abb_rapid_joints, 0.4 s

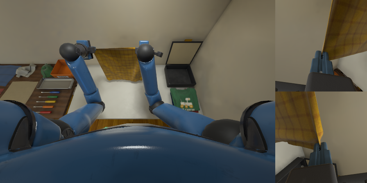R joints -28 29 123 -23 -98 -77, 609 -31 392, 83 0 -56, 56 0 83, 2. L joints 13 26 130 11 -101 -95, 610 290 392, 83 -1 -56, -56 -1 -83, 2. Torso joints 670. Base. Head 0 63. Camera 94 0 796, 45 0 -89, 0 -100 0
T_ROB_R: MoveAbsJ [-28.1,28.8,123.1,-23.0,-98.5,-76.8], vmax, fine, tool0;
T_ROB_R: g_MoveTo 2.0;
T_ROB_L: MoveAbsJ [12.5,25.7,130.2,11.2,-100.6,-94.7], vmax, fine, tool0;
T_ROB_L: g_MoveTo 2.1;
Set_torso [670.0];
Set_base [0.0,0.0,0.0];
Set_head [0.1,62.9];

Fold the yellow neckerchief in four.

T_ROB_R: MoveAbsJ [-28.1,28.8,123.2,-23.1,-98.4,-76.9], vmax, fine, tool0;
T_ROB_R: g_MoveTo 0.0;
T_ROB_L: MoveAbsJ [12.5,25.7,130.3,11.0,-100.6,-94.8], vmax, fine, tool0;
T_ROB_L: g_MoveTo 3.5;
Set_base [0.0,-0.1,0.0];
